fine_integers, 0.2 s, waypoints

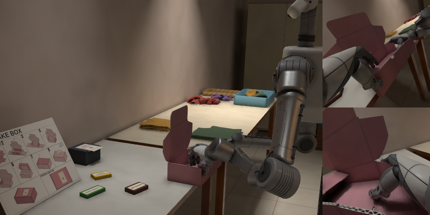R 519 -74 811, 29 84 -46, 94 -15 31, 74, tips 12 12 134, 24 103 135, 7 101 135, -12 97 131. L 421 113 854, 23 -36 -90, -76 51 -40, 51, tips 13 -18 134, 25 -85 135, 6 -85 135, -11 -84 131. Base. Camera -41 1653 1429, 38 -90 -19, -92 -40 2
51882,-7417,81144,-16515,-16932,-12961,7425,1218,1170,13432,2429,10346,13527,658,10084,13513,-1162,9679,13118,42139,11270,85360,-13669,26927,-6824,5081,1320,-1783,13407,2479,-8475,13539,604,-8492,13512,-1089,-8368,13126,0,0,0

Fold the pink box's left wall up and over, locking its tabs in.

52000,-7388,79947,-16496,-17344,-13079,8475,1031,65,13380,2419,10178,13562,659,10064,13512,-1167,9659,13118,42294,11058,84349,-13700,27598,-4426,5436,1320,-1583,13407,2479,-8672,13539,606,-8691,13512,-1098,-8442,13129,0,10,2
